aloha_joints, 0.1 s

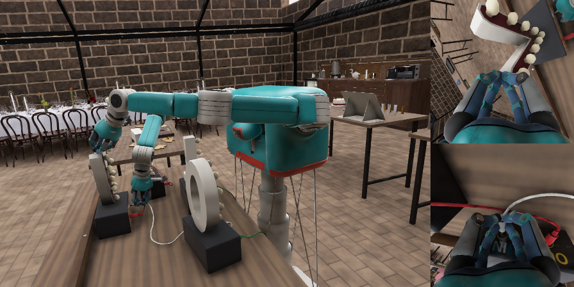R joints 92 25 -108 71 92 -66 27, 545 -140 47, 14 -22 -97, 79 61 -2, 11, tips 0 -10 122, 10 0 121, 0 14 123, -14 0 122. L joints 101 18 -74 46 -87 55 -128, 661 -61 312, 47 -45 -76, -88 -15 -46, 0, tips 0 6 123, 6 0 123, 0 -7 123, -4 0 122. Torso joints 455. Base. Camera 646 900 546, -38 -88 -27, -91 41 -8
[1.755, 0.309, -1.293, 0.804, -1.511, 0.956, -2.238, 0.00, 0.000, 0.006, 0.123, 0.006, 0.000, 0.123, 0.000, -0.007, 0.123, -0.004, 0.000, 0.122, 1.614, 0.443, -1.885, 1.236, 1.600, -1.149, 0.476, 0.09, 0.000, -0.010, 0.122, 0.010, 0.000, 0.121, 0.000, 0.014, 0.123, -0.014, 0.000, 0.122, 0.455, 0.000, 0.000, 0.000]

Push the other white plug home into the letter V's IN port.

[1.743, 0.294, -1.297, 0.782, -1.506, 0.960, -2.252, 0.00, 0.000, -0.010, 0.112, -0.019, 0.000, 0.105, 0.000, 0.018, 0.105, 0.019, 0.000, 0.105, 1.607, 0.431, -1.881, 1.198, 1.603, -1.150, 0.451, 0.00, 0.000, 0.004, 0.113, -0.009, 0.000, 0.108, 0.000, -0.009, 0.109, 0.008, 0.000, 0.108, 0.455, 0.000, 0.000, 0.000]
